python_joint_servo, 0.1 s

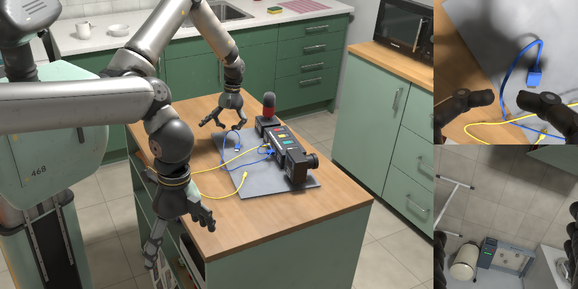R joints 130 4 -110 93 -71 39 89, 484 37 281, 0 0 -100, 0 100 0, 126, tips 0 -75 145, 23 74 147, 0 74 147, -23 74 147. L joints 10 128 -94 97 -5 42 -68, 68 698 76, 6 -20 -98, 89 46 -4, 21, tips 0 20 129, 23 -102 130, 0 -19 130, -23 -101 131. Torso joints 774. Base. Camera 946 -376 900, -55 63 -54, 76 65 0
right.servo_j([2.273, 0.063, -1.920, 1.617, -1.237, 0.686, 1.546])
right.gripper.move(0.126)
right.move_thumb(0.000, -0.075, 0.145)
right.move_index(0.023, 0.074, 0.147)
right.move_middle(0.000, 0.074, 0.147)
right.move_ring(-0.023, 0.074, 0.147)
left.servo_j([0.180, 2.236, -1.644, 1.688, -0.096, 0.737, -1.179])
left.gripper.move(0.021)
left.move_thumb(0.000, 0.020, 0.129)
left.move_index(0.023, -0.102, 0.130)
left.move_middle(0.000, -0.019, 0.130)
left.move_ring(-0.023, -0.101, 0.131)
torso.move(0.774)
base.move(0.000, 0.000, 0.000)

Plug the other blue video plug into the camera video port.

left.servo_j([0.183, 2.233, -1.646, 1.690, -0.096, 0.732, -1.175])
left.move_thumb(0.000, 0.020, 0.130)
left.move_middle(0.000, -0.018, 0.130)
left.move_ring(-0.023, -0.103, 0.128)
